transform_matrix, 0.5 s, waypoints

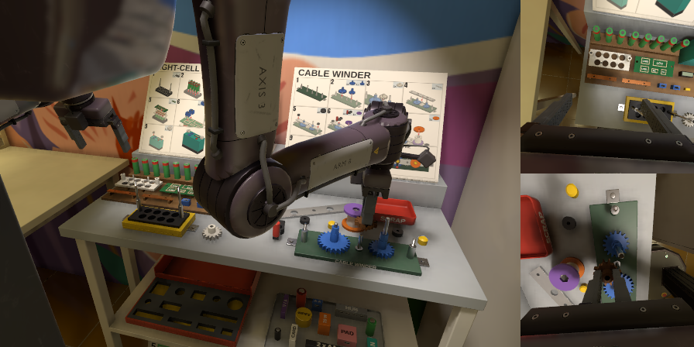R 369 -412 86, 0 0 -100, -100 5 0, 17. L 408 218 184, 34 0 -94, 0 -100 0, 110. Base. Camera -238 -291 457, 89 16 -43, 19 -98 1
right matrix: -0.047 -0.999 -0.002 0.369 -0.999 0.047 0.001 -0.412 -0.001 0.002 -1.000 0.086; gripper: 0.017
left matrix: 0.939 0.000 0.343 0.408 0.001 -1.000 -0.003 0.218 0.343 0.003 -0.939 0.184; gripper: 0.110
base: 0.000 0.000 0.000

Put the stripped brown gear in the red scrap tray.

right matrix: -0.047 -0.999 -0.001 0.490 -0.999 0.047 0.000 -0.468 0.000 0.001 -1.000 0.079; gripper: 0.000
left matrix: 0.940 0.000 0.342 0.409 0.001 -1.000 -0.002 0.217 0.342 0.002 -0.940 0.184
